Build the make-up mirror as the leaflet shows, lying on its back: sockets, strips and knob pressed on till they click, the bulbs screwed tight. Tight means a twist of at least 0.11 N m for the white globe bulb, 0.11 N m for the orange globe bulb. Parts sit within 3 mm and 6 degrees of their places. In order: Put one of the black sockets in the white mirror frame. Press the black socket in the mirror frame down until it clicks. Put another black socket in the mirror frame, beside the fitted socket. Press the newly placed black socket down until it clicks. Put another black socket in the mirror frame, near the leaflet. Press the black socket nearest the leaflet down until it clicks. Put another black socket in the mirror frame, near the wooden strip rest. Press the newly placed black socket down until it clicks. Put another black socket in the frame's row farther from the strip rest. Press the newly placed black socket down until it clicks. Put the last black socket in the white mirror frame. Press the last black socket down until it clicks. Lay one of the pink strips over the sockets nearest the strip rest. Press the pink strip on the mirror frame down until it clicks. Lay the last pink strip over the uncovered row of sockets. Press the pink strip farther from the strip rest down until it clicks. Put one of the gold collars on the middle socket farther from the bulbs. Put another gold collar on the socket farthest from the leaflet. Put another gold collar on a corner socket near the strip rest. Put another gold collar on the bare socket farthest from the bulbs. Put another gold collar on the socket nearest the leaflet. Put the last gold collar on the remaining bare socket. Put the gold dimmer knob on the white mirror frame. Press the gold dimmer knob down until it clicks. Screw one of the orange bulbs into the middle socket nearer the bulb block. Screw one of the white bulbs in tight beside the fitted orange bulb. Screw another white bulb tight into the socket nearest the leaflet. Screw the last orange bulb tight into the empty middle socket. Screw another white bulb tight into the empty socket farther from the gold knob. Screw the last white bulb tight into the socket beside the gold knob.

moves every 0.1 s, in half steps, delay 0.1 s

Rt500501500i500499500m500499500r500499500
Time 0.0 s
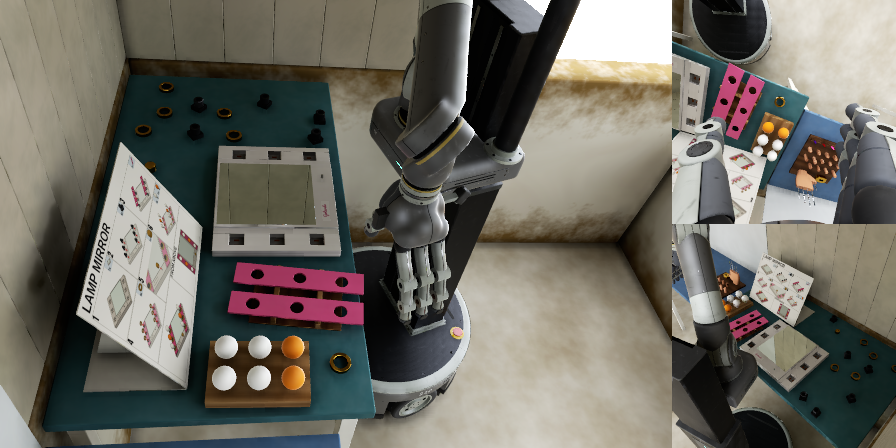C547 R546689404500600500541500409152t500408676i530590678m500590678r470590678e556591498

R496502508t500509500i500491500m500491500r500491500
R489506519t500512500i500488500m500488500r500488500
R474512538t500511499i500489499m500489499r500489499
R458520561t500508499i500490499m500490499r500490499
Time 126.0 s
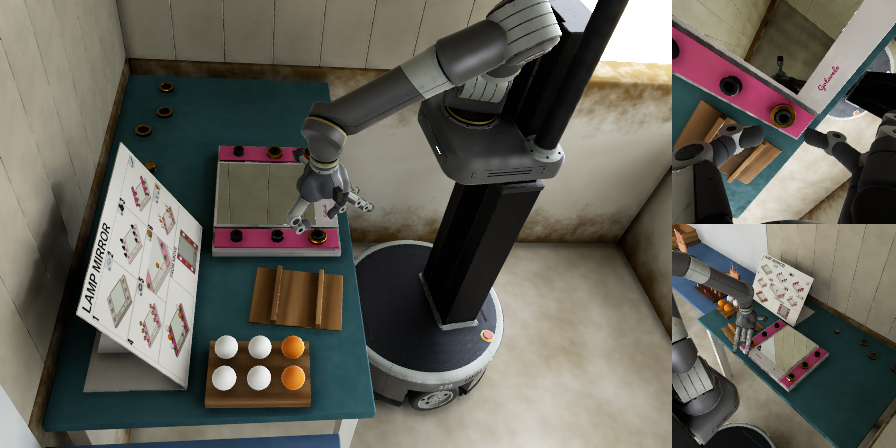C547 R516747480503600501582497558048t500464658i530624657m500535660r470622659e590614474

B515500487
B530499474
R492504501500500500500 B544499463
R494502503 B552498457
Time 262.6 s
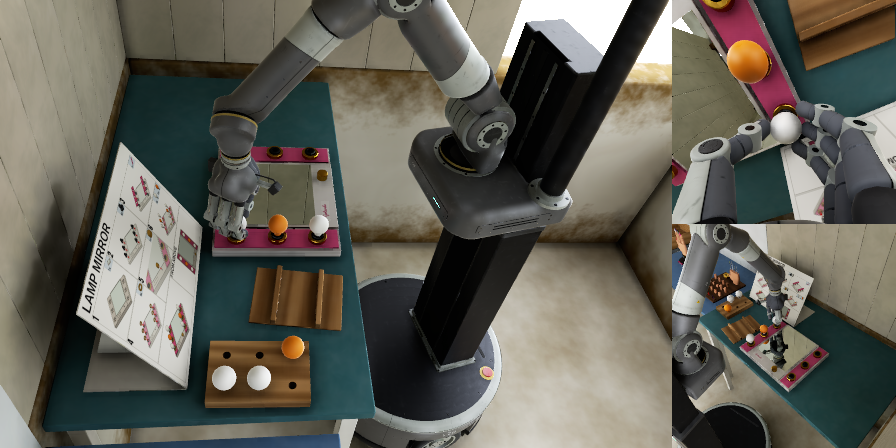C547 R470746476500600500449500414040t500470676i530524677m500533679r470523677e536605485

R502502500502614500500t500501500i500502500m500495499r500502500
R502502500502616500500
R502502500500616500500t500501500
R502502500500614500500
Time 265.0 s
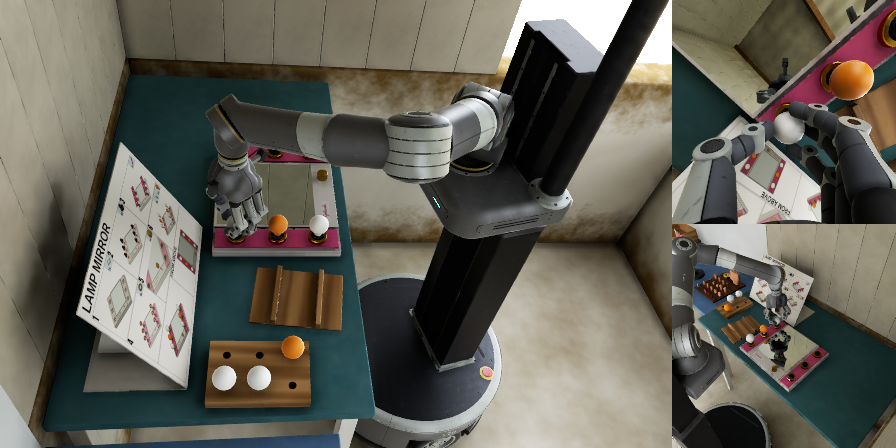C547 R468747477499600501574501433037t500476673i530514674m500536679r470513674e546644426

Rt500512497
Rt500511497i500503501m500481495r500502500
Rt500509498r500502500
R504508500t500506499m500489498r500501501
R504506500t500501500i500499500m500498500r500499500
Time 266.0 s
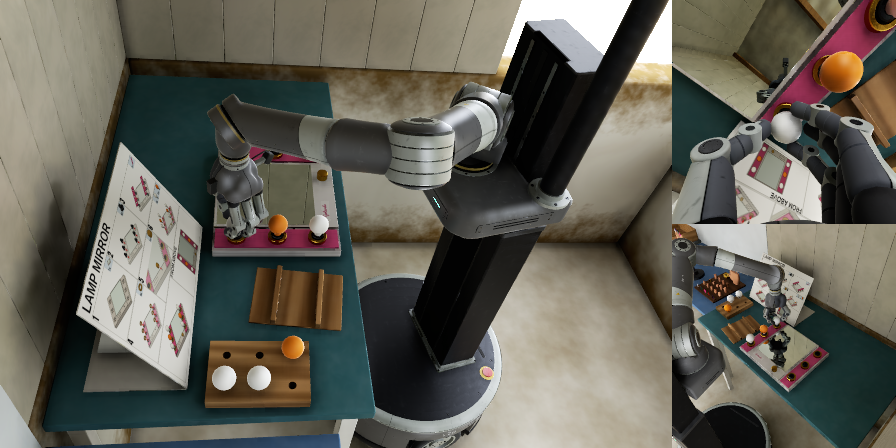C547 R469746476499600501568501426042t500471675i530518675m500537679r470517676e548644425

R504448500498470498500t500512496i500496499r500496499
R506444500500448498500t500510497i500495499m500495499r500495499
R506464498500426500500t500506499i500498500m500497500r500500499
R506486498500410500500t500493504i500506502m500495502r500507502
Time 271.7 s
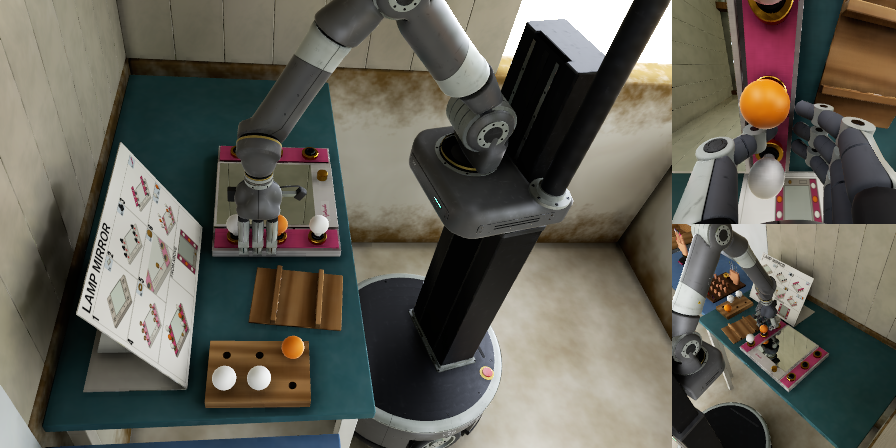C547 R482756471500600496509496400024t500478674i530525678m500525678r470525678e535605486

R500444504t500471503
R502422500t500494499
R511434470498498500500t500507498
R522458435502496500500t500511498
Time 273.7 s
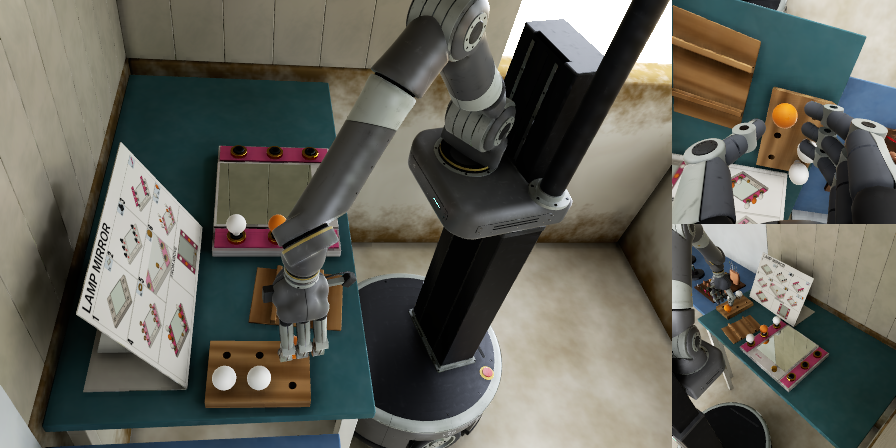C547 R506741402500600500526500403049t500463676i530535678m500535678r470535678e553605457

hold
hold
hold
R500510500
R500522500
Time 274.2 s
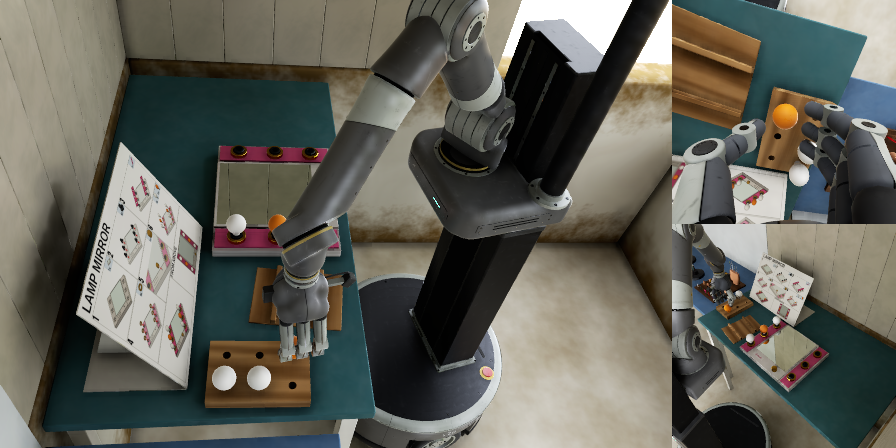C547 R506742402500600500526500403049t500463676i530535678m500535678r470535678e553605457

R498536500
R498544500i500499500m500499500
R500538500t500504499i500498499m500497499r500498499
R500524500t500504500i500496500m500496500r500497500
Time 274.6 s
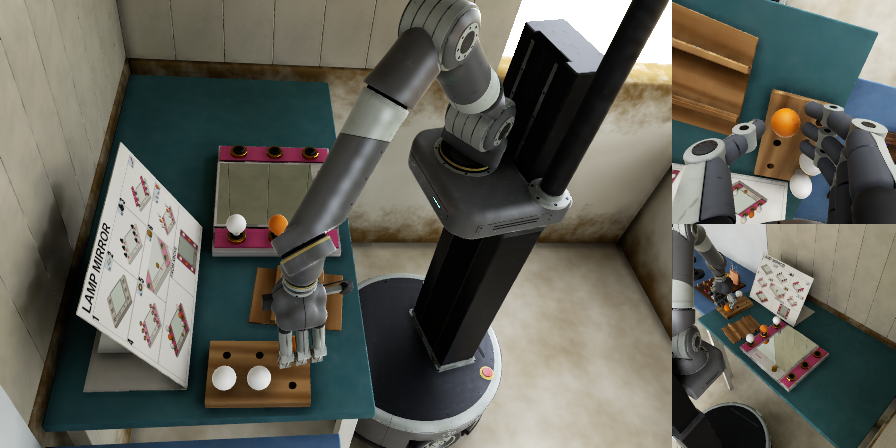C547 R506749402500600500526500403049t500463676i530535678m500535678r470535678e550609454

R500512500t500505500i500495500m500495500r500495500
Rt500504500m500495500
R500502500t500499500i500496500m500499500r500496500
Rt500502500i500499500m500498500r500500499
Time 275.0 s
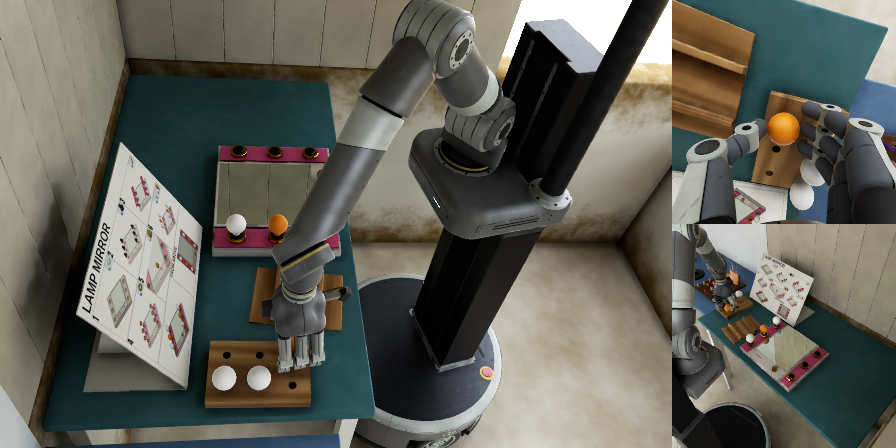C547 R506752402500600500526500403041t500466676i530531678m500531678r470531678e549610453

Rt500507498i500498499m500496499r500499499
Rt500512497i500496499m500494498r500497499
R502498500
R502486500t500511498i500496499m500491498r500496500
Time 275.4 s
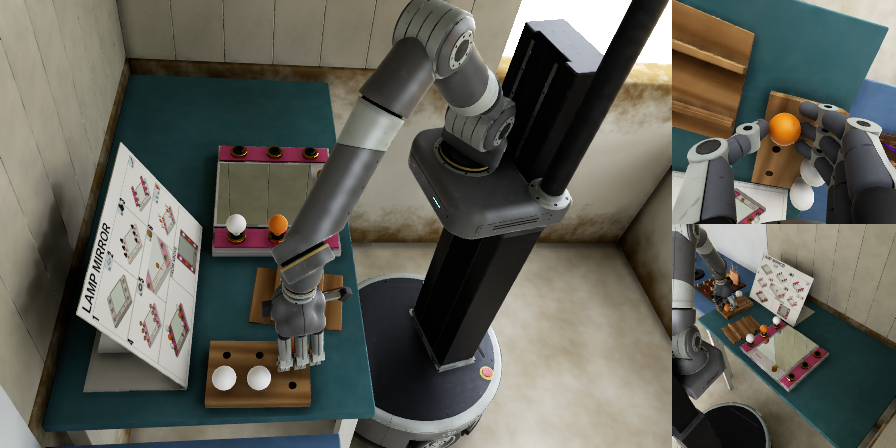C547 R506753402500600500526500403040t500469675i530527677m500532678r470528677e548610453

R500470502t500509498m500489498r500497500
R497450516500498500500i500498500m500487498r500497500
R495438538500496500500t500509498i500498500m500486497
R490450568500496500500i500498500r500498500e522460549
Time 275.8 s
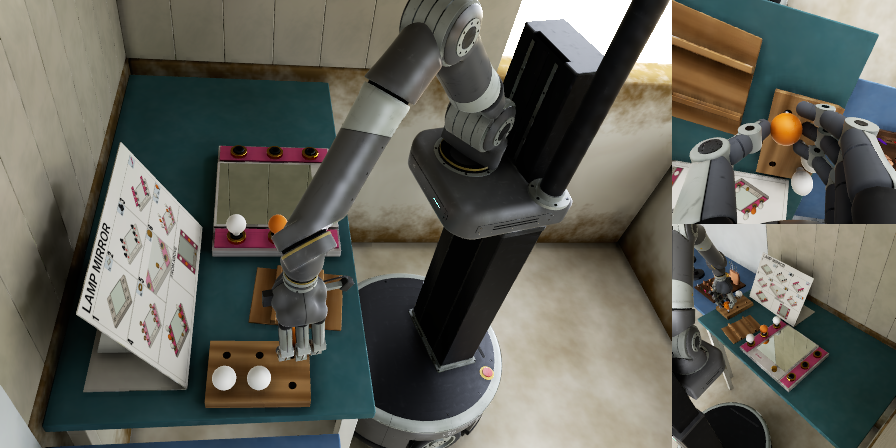C547 R505744404500600500527500404039t500471675i530524677m500533679r470524677e551607456

R487470593500494500500e516464553
R488480601500494498500t500508498m500488497e510468556
R488480601500494498500t500506498i500501500m500489497r500501500
R488478601502492500500t500505499m500490498
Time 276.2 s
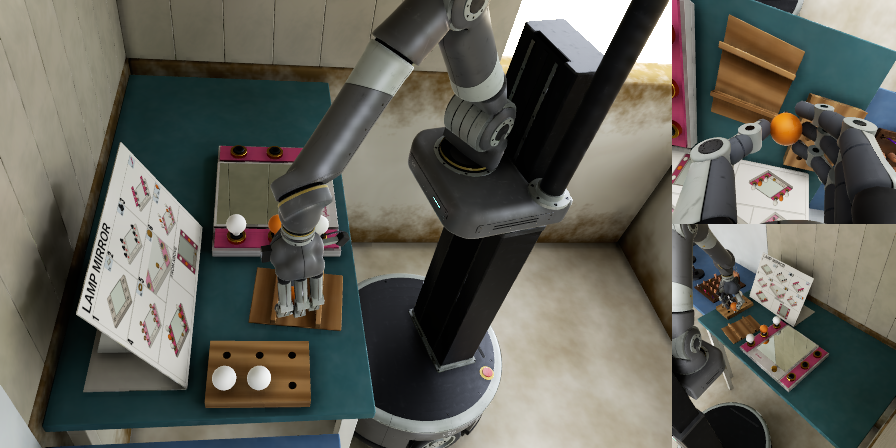C547 R503737424500600499531499405039t500471675i530523677m500533679r470523677e555598468

R488478601502492500500t500504499i500502500r500502500
R488478601502494500500
R486480601502494500500m500489498
R486480601502494500500t500506498
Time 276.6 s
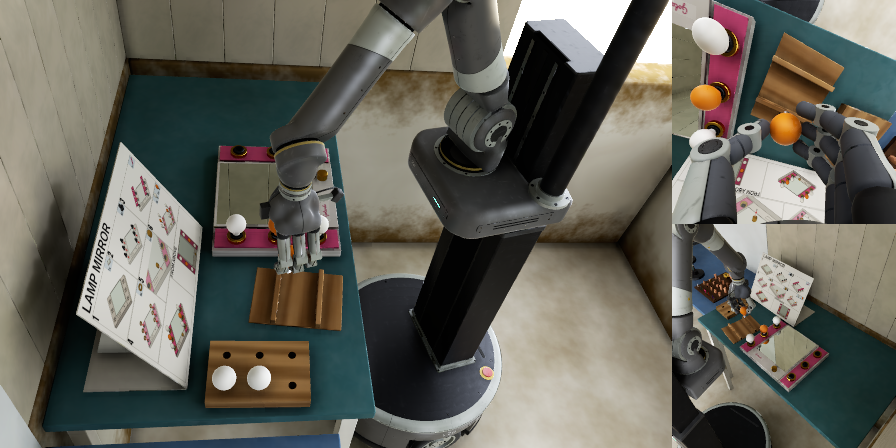C547 R500732447500600500537500407039t500470676i530524677m500532679r470525677e559592481

R488480601500494498500t500508498i500499500m500488497r500499500
R488480603500494498500t500509498i500498500
R486482603502494500500m500488497r500498500
R486488603502494500500r500499500
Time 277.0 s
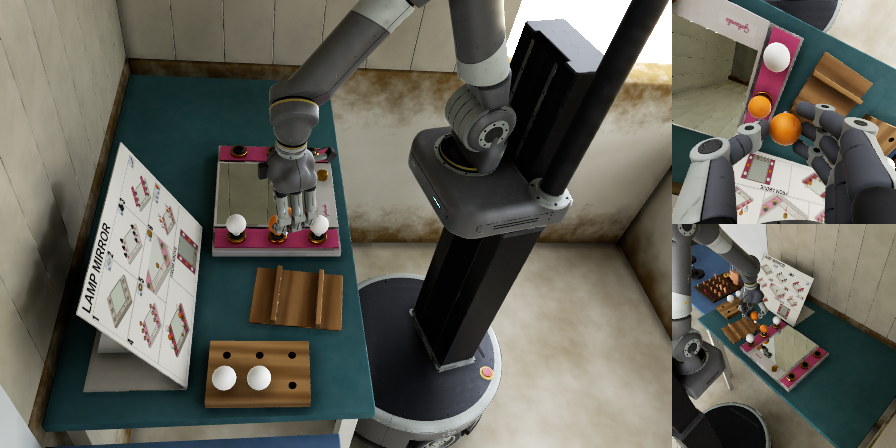C547 R497728470500600499541499409039t500470676i530523677m500532679r470524677e563589491

R486496603502492500500t500508498m500490498
R486504603502492500500t500506499i500501501m500491498r500501501
R488510601502494500500t500504499i500502501r500502501
R488514601502494500500t500503499m500492498
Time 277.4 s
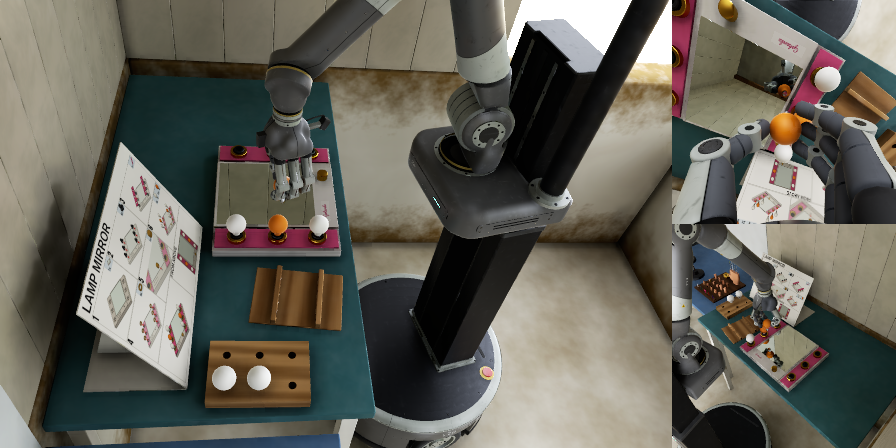C547 R494728493500600499547499412039t500470676i530523677m500532679r470524677e564588498

R486514603500494500500t500503499i500502500r500502500
R486514603500494500500t500502499i500502500m500493498r500502500
R488514603502494500500
R488512601502492502500t500506499m500492498r500500499
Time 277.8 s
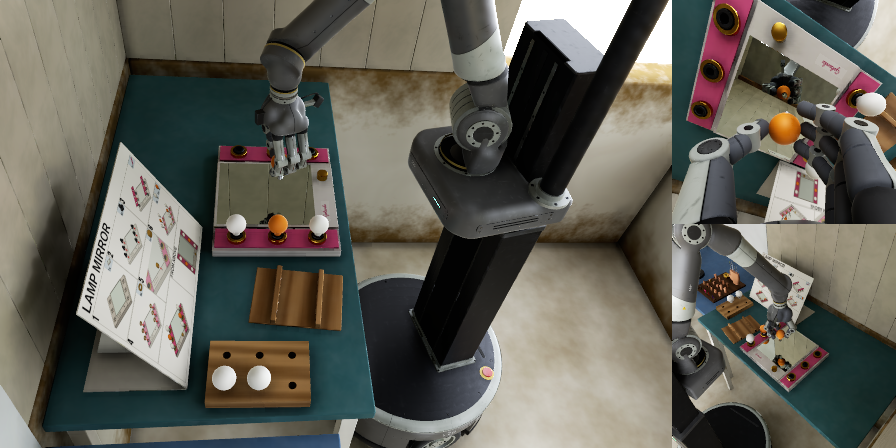C547 R491731516501600499551499414040t500468676i530525678m500531679r470526678e559590504

R488512601502492502500t500510497i500498499m500490498r500498499
R488514603502494500500t500513497i500496499m500489498r500496499e471518531
R488516601500494500500e467522535
R487518595500494500500m500488497e469522541
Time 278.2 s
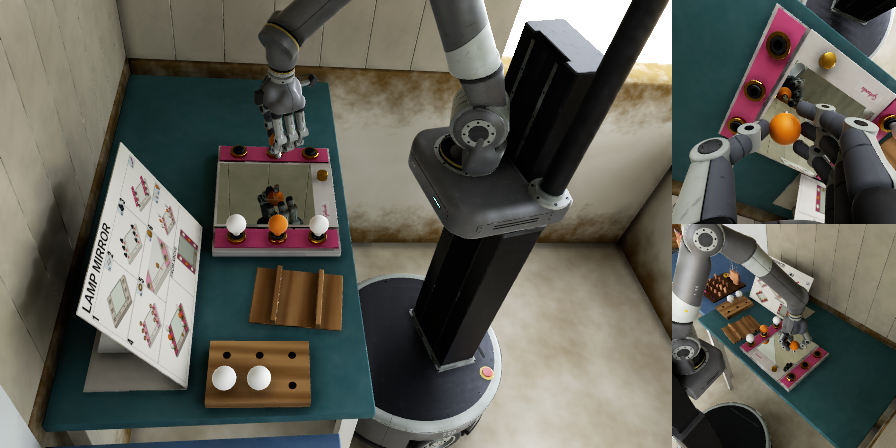C547 R488734539500600500556499417039t500470676i530523677m500532679r470524677e553593512

R489522582502494500500t500508498m500489497e478522553
R494528548t500505499i500501501m500490498r500502501e486518549
R497528516t500503499i500503501m500491498e493512530
R500516500t500502499r500503501
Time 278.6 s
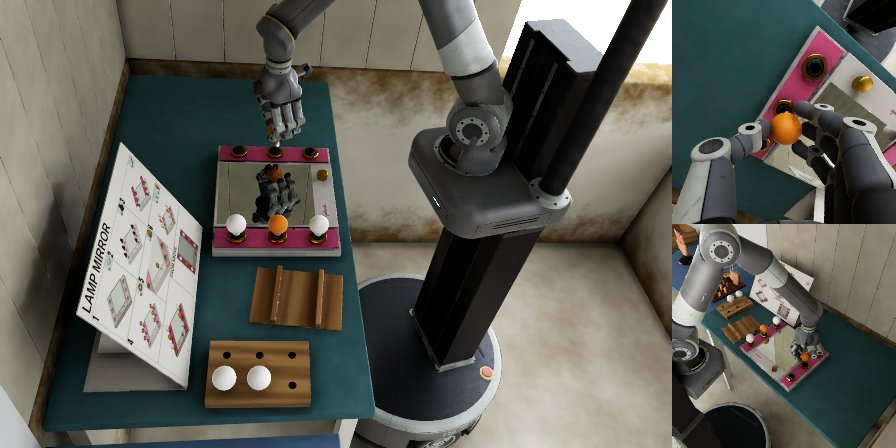C547 R486740553501600500559499419039t500470676i530523677m500533679r470524677e547598523

R500504498i500503500m500492498r500503500
R500500498500500502500t500502499
R500500500t500504499i500501500m500492498r500501500
Rt500507498i500499500m500491498r500499500
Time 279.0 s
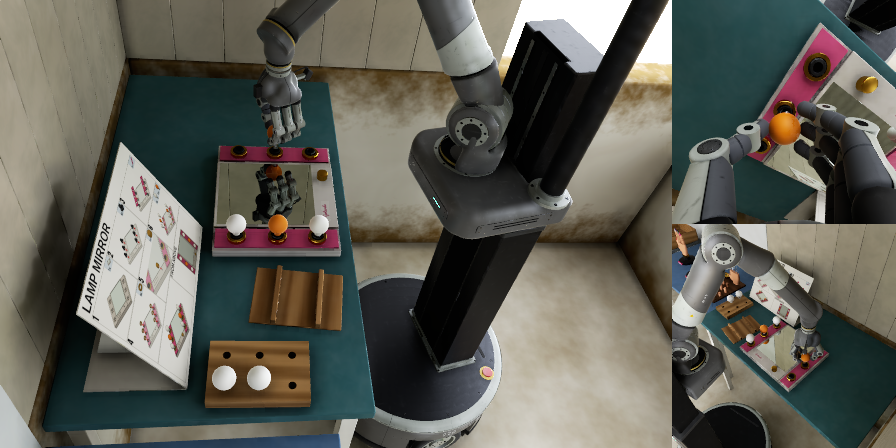C547 R486741553500600500559500419040t500468676i530526677m500531679r470527677e547599525

R500500498t500511497i500497499m500489497r500497499
Rt500513496i500496499m500488497r500496499
Rt500512497
Rt500511497
R502502498506500504500t500509498m500489498
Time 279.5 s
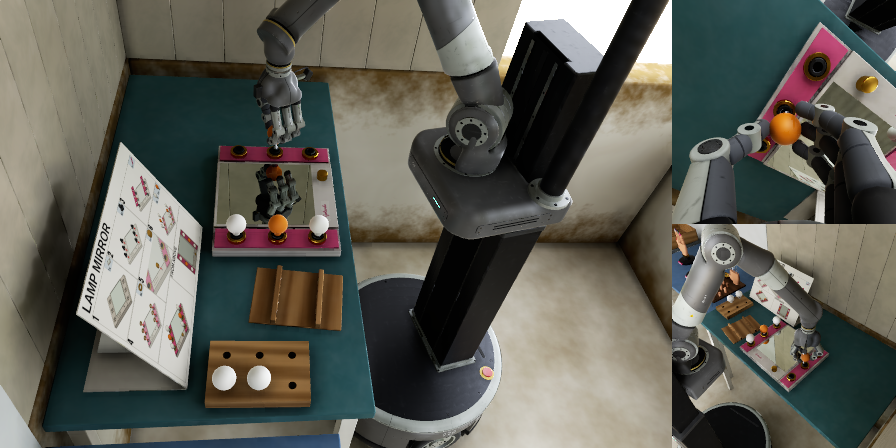C547 R486741553500600500559500419038t500470676i530523677m500532679r470523677e547599525

R502504494512500510500t500507498i500501500m500490498r500501500
R500506494t500506499r500502501
R500508498t500504499i500502501m500491498
R500512502i500502501r500502501
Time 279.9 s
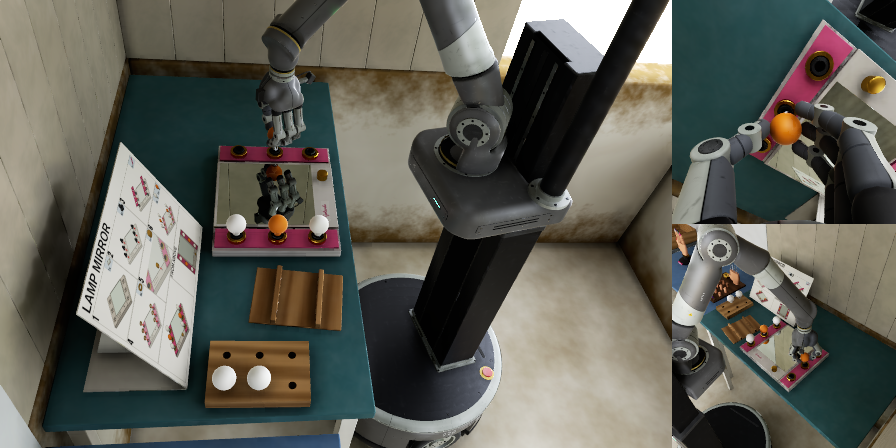C547 R486742552495600505559507419039t500470676i530523677m500532679r470524677e548598522

R500512500t500504499
R502512498t500504499i500502500m500492498
R500510500500508500500t500503499r500501500
R500506502494548496500t500504499m500491498
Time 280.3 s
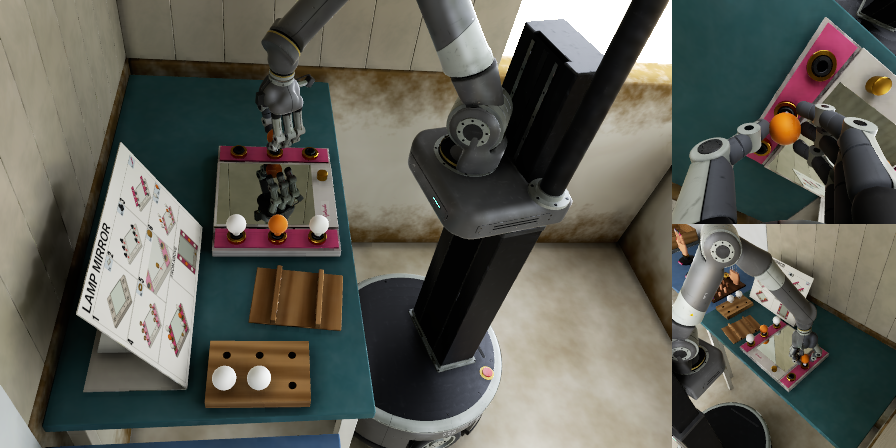C547 R486745552496600505558507419039t500469676i530524677m500532679r470525677e546599523

R500504502486592495500t500506499i500499500m500491498
R500504500490610496500t500510498i500497500m500489498r500498500
R502502500496614498500t500512497i500496499m500488497r500497499
R502502498498614500500t500511497
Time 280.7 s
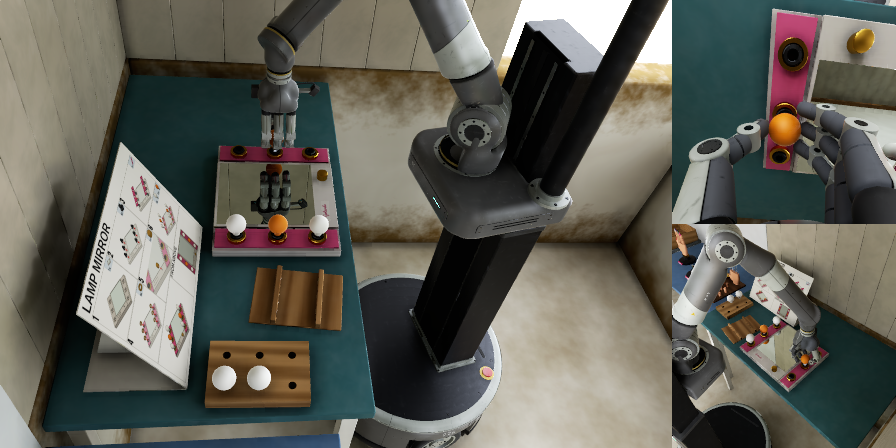C547 R486745553500600501505501400039t500469676i530524677m500531679r470526678e542601521

R500502498498614500500t500509498i500499500m500489498r500499500e479506463
R500502498500614500500t500506499i500502501m500490498r500501501
R500502496500614500500t500505499m500491498r500502501
R500502498500614500500t500503499i500503500r500502500
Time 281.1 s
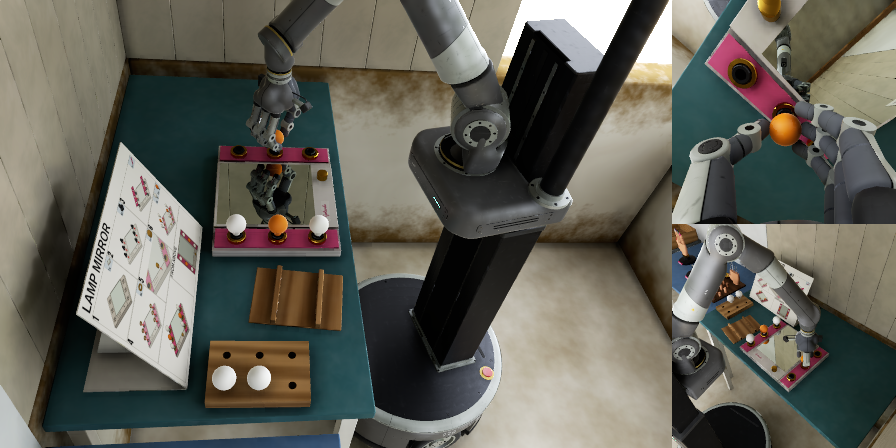C547 R487746553500600500426500433039t500470676i530522677m500532679r470524677e538602513

R500502498500614500500m500492498r500502500
R500502498500612500500t500502499i500502500m500493498r500502500
R500502498500612500500t500504499m500491498r500501500e478518455
R500500500500614500500t500507499i500499500m500489498r500499500
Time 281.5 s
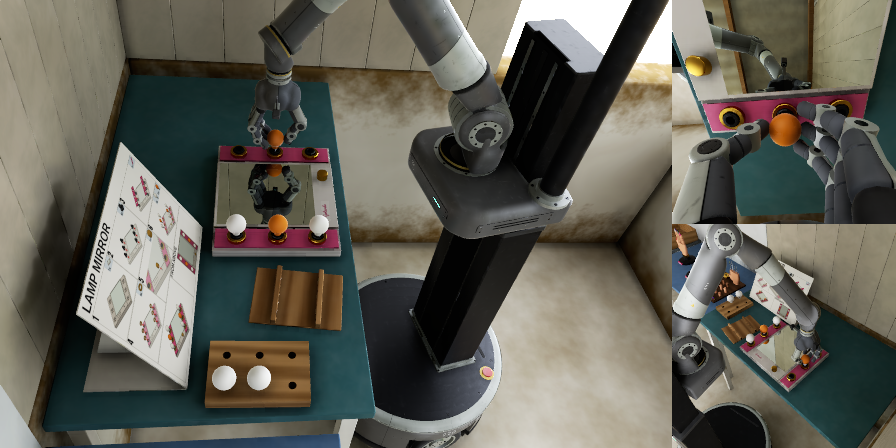C547 R487746552500600500401500514040t500469676i530525677m500532679r470526678e534604504

R500500500500614500500t500511497i500496499m500487497r500497499
R500502500500612500500t500512497r500496499e474526451
R500502500500612500500t500510497m500488497
R500502500500612500500t500508498i500500501m500489497r500499500
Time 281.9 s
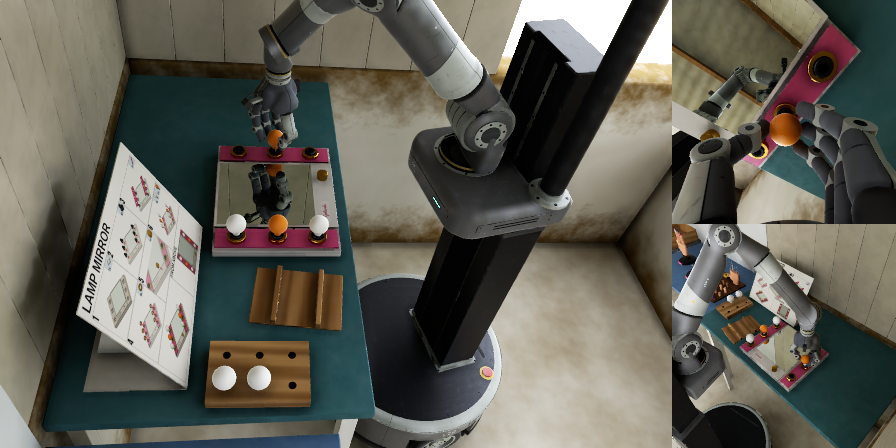C547 R486746552500600500448500585039t500470676i530523677m500532679r470524677e529609494

R502502502500612500500t500506499i500502501m500490498r500501501
R502502502500612500500t500504499r500502501e474544445
R500502500502612500500t500503499i500502500m500491498r500503500
R502502500502612500500t500503499i500502500m500492498r500503500
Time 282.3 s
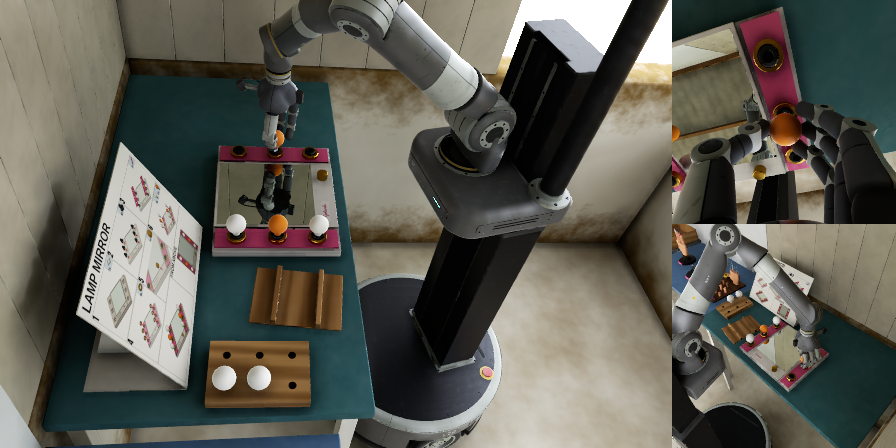C547 R486746552500600500532501595039t500470676i530523677m500532679r470524677e524617482

R502502500500612500500t500502499i500502500
R502502500500612500500t500504499i500501500m500490498r500501500
R500502500500612498500t500508499i500498500m500489498r500498500
R500502500500612500500t500512497i500496499m500488497r500496499
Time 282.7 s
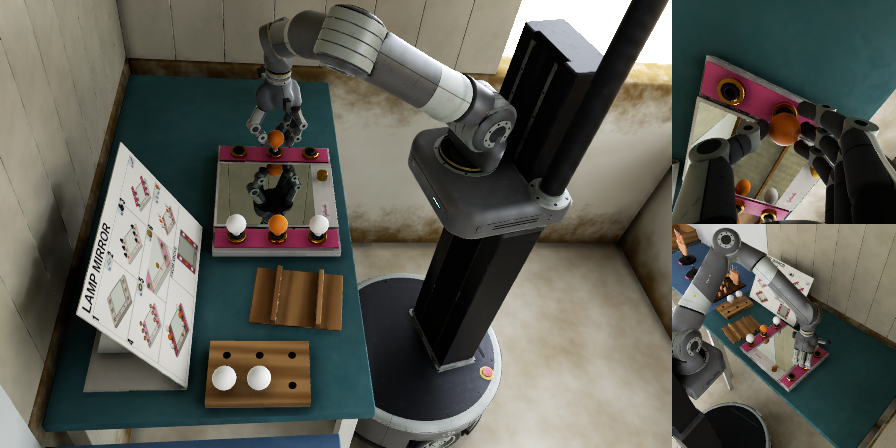C547 R486746552500600500593500536040t500468676i530525677m500531679r470526677e518629472

R500502500500612500500t500513497
R502502500500612500500t500510497m500489497
R502502500500612500500t500508498i500501500m500490497r500501500e483570469
R502502500498612500500t500505499i500502501m500491498r500502501
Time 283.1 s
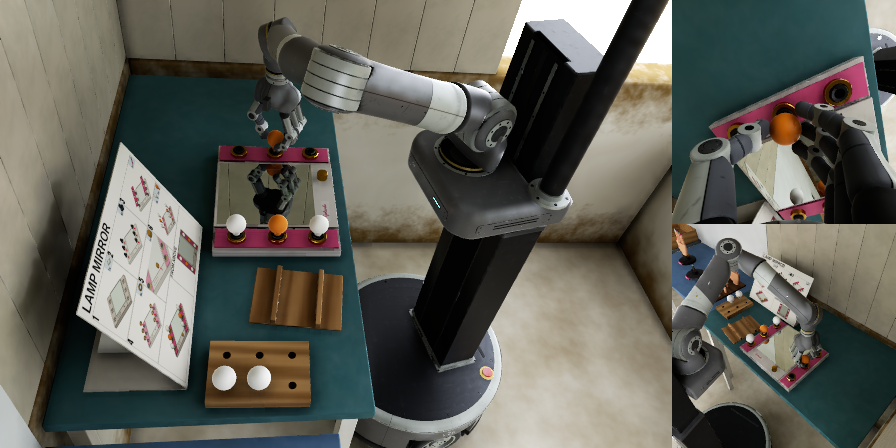C547 R486746553500600500588501452039t500470676i530522677m500532679r470523677e514643464

R502502500498612500500t500504499i500503501r500503501
R502502500500610498500t500504499m500492498
R502502498500602498500t500503499i500502500
R502502498500566500500t500504499m500491498
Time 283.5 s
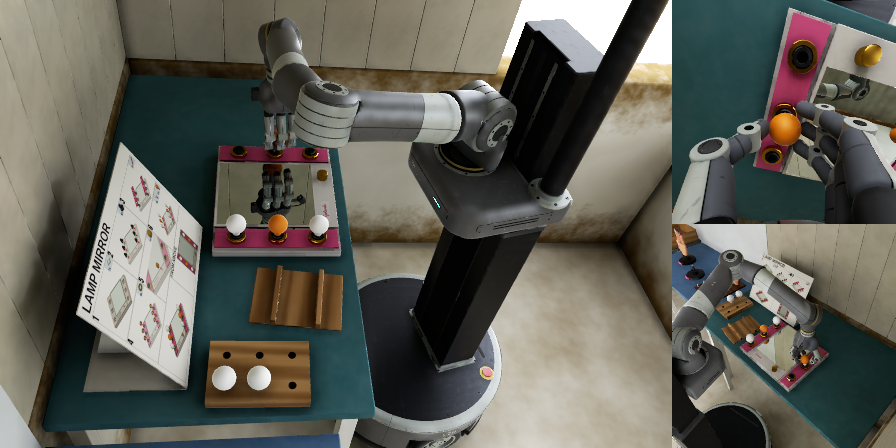C547 R486746553500600500520500402040t500469676i530524677m500532679r470525677e511658459

Rt500507499i500499500m500490498r500499500
R500500500498502500500t500511497i500497499m500489497r500498499
R500500502498500500500t500513497m500488497r500497499
Rt500511497m500489497
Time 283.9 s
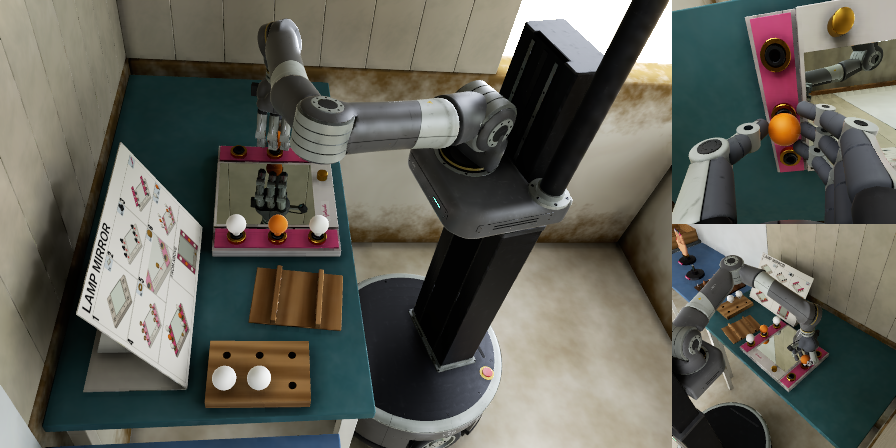C547 R486746552500600500491500400039t500468676i530524677m500531679r470525677e511663458

Rt500508498m500491498r500499500
R500498500500496500500t500502499i500501500m500496499r500501500
R500494502500488500500t500499500m500500499r500502500
R500494502500452500500t500497500i500503500m500501500r500503500
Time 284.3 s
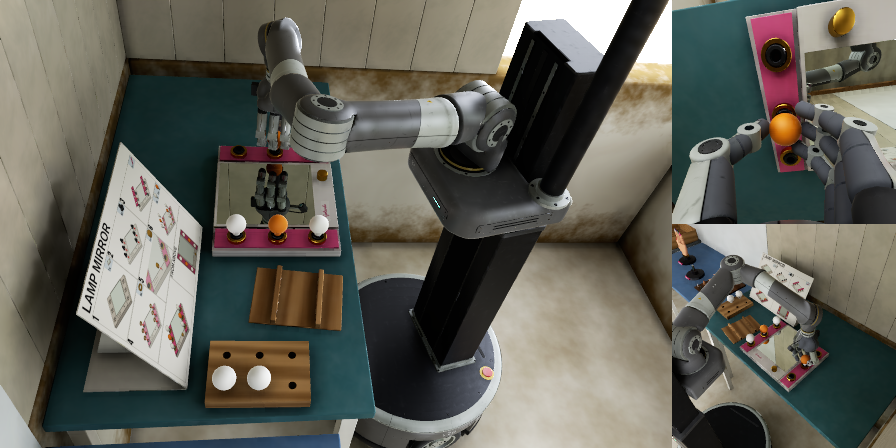C547 R486746553500600500492500400040t500469676i530523677m500532679r470523677e510662458

R498496502500410500500t500496500i500504500m500502500r500504500
R498498500500390500500t500495500i500505500m500503500r500505500e510440514
R498500498500388500500i500508501r500507501
R500500498500388500500i500507501m500502499r500506501
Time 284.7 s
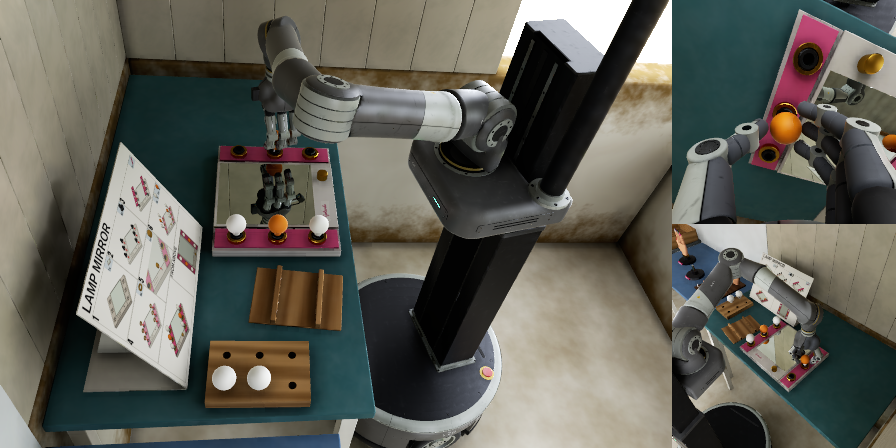C547 R486745553500600500548500412047t500466676i530527677m500535679r470527677e512652461

R500498498500388500500m500499499r500505501
R500500498500388500500i500503501
R500500498500388500500m500498500
R500498498500388500500
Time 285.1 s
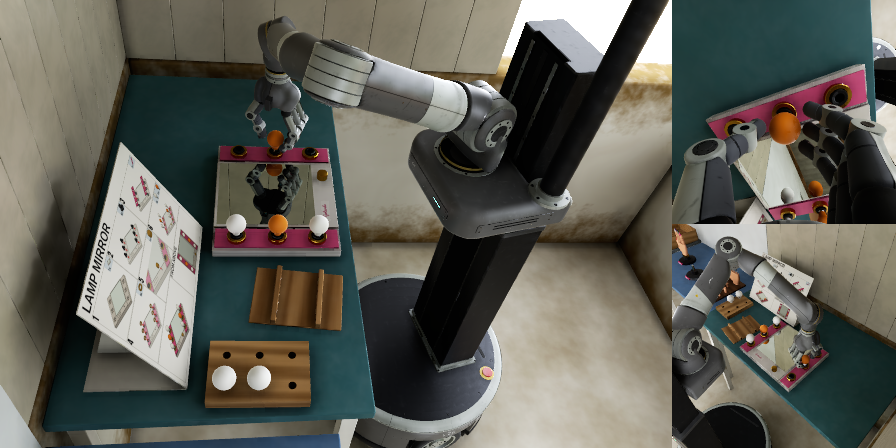C547 R486746552500600500598500481049t500463676i530533678m500536678r470533678e515637467

R500498496500388500500
R502500496500388500500
R502500498500388500500e523450537
R502498500500390500500
